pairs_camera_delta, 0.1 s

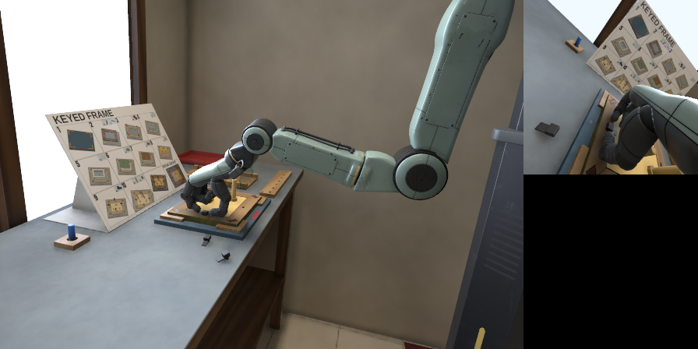R -145 102 897, -9 91 41, -93 -22 30, 13, tips 22 34 129, 23 79 131, 8 53 90, -13 49 80. Base. Camera 374, 7 -96 -28

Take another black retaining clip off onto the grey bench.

position x=+0 y=+2 z=+1 rotation rx=+0.0 ry=+0.0 rz=+0.1 grip=+1 thumb thumb_x=+0 thumb_y=+0 thumb_z=+0 index index_x=+0 index_y=+0 index_z=+0 middle middle_x=+0 middle_y=+0 middle_z=+0 ring ring_x=+0 ring_y=+0 ring_z=-1 | base forward=+0 left=+0 turn_left=+0.0
